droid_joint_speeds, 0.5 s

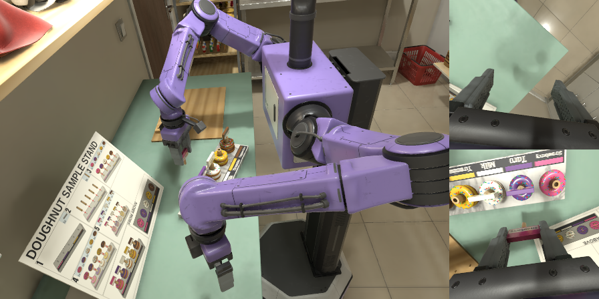R joints 127 2 65 92 -27 -84 122, 417 71 173, 0 -1 -100, 39 92 -1, 49. L joints 31 125 146 127 89 89 -172, 334 440 171, 0 0 -100, -34 94 0, 94. Torso joints 777. Base. Camera 283 779 780, 0 -76 -65, -99 8 -10

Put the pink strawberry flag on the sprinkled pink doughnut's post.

[-0.15, -0.40, -0.04, -0.35, 0.00, 0.08, 0.07, 0.55, 0.00, 0.00, 0.00, 0.00, 0.00, 0.00, 0.01, 0.00, 0.001, 0.000, 0.000, 0.000]
